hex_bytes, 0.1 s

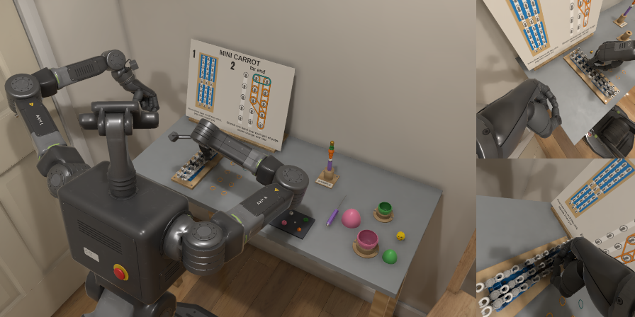R -164 1096 1182, -1 100 2, 1 -2 100, 0, tips 16 40 103, 20 50 105, 7 45 63, -10 43 56, -22 42 51. L -371 998 1285, 2 79 -61, -71 -42 -56, 0, tips 17 -40 106, 20 -51 107, 6 -44 68, -10 -42 60, -22 -40 55. Base. Camera 1132, -4 69 73, 100 5 0

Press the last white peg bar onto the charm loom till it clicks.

7FF8037E7800800800FFF8008008008008008008008008008008008008008008007FD7FA7FF800800800FFF800800800800800800800800800800800800800800800800800800
